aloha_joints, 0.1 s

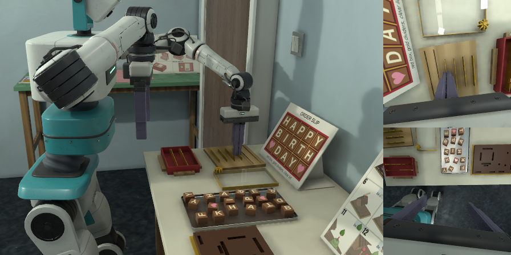R joints 122 71 -87 138 -57 104 -109, 260 -260 245, 0 0 -100, 0 -100 0, 128. L joints 100 8 -125 61 -63 67 -33, 568 87 25, 0 0 -100, -98 -22 0, 1. Torso joints 380. Base. Camera 335 -1200 562, 5 94 -33, 100 -5 2
[1.743, 0.141, -2.187, 1.068, -1.101, 1.162, -0.581, 0.01, 2.136, 1.237, -1.513, 2.400, -0.996, 1.817, -1.899, 1.00, 0.380, 0.000, 0.000, 0.000]

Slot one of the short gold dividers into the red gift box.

[1.752, 0.144, -2.184, 1.074, -1.099, 1.169, -0.579, 0.02, 2.136, 1.238, -1.513, 2.401, -0.995, 1.817, -1.899, 1.00, 0.380, 0.000, 0.000, 0.000]
